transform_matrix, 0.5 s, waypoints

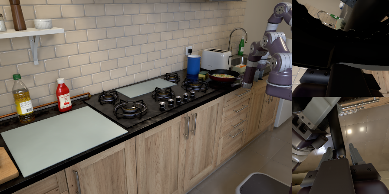R 336 -219 988, 3 0 -100, 0 -100 0, 56. L 455 -228 964, 55 -83 -13, -24 -1 -97, 50. Base. Camera -338 1480 1523, 70 -61 -38, -66 -75 -2
right matrix: 0.999 0.000 0.032 0.336 0.000 -1.000 0.003 -0.219 0.032 -0.003 -0.999 0.988; gripper: 0.056
left matrix: -0.803 -0.240 0.546 0.455 -0.561 -0.006 -0.828 -0.228 0.202 -0.971 -0.129 0.964; gripper: 0.050
base: 0.000 0.000 0.000

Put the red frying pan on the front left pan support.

right matrix: 0.999 0.001 0.036 0.336 0.000 -1.000 0.002 -0.219 0.036 -0.002 -0.999 0.991; gripper: 0.021
left matrix: -0.803 -0.240 0.546 0.455 -0.561 -0.006 -0.828 -0.228 0.202 -0.971 -0.129 0.967; gripper: 0.000
